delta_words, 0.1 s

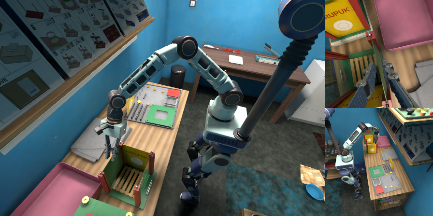R -191 704 412, -13 92 -36, -95 -1 32, 18. Base. Camera 928, 5 68 73, 100 -7 0

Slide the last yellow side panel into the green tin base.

R right 3 up 34 away 39 ccw 1 B500500500
